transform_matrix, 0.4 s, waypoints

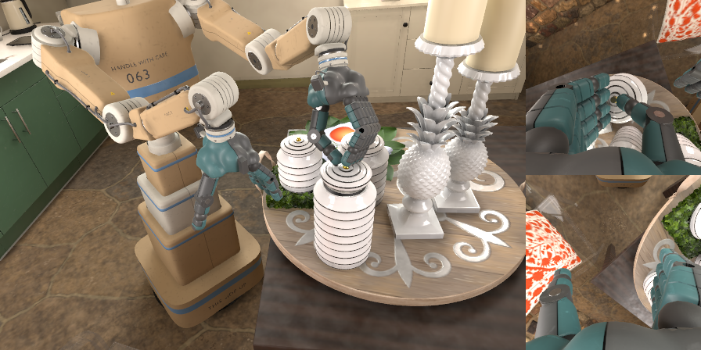R 672 -80 238, 0 0 -100, 0 100 0, 156, tips 0 -96 181, 43 93 184, 14 93 184, -14 93 184, -43 93 184. L 818 126 341, 45 -26 -86, -82 -50 -28, 10, tips 0 19 179, 43 -17 183, 14 -17 183, -14 -17 183, -43 -17 183. Camera 1268 -374 802, -67 43 -60, 60 79 -10
right matrix: -1.000 0.001 -0.002 0.672 0.001 1.000 -0.002 -0.080 0.002 -0.002 -1.000 0.238; gripper: 0.156; thumb: 0.000 -0.096 0.181; index: 0.043 0.093 0.184; middle: 0.014 0.093 0.184; ring: -0.014 0.093 0.184; little: -0.043 0.093 0.184
left matrix: 0.352 -0.822 0.447 0.818 -0.829 -0.495 -0.259 0.126 0.434 -0.280 -0.856 0.341; gripper: 0.010; thumb: 0.000 0.019 0.179; index: 0.043 -0.017 0.183; middle: 0.014 -0.017 0.183; ring: -0.014 -0.017 0.183; little: -0.043 -0.017 0.183

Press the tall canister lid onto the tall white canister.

right matrix: -1.000 0.002 -0.001 0.672 0.002 1.000 -0.002 -0.079 0.001 -0.002 -1.000 0.238
left matrix: 0.350 -0.823 0.447 0.818 -0.830 -0.494 -0.260 0.126 0.435 -0.280 -0.856 0.328; gripper: 0.000; thumb: 0.000 -0.005 0.167; index: 0.043 -0.006 0.178; middle: 0.014 -0.005 0.178; ring: -0.014 -0.005 0.178; little: -0.043 -0.006 0.178
